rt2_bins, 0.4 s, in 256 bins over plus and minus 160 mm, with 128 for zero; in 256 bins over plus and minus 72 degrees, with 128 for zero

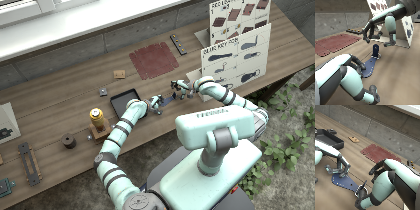R 427 -279 47, 6 39 -92, 99 -14 0, 28, tips 13 11 91, 13 68 92, 6 36 62. L 418 -195 5, -52 -42 -74, -66 75 5, 29, tips 13 -11 91, 13 -68 91, 5 -37 62. Base. Camera 83 270 1199, 27 -34 -90, -65 -76 9

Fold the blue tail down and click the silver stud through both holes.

0 128 128 140 128 128 128 164 128 128 128 128 128 128 128 128 128 128 128 128 128 128 128 160 128 128 128 128 128 128 128 128 128 128 128 128
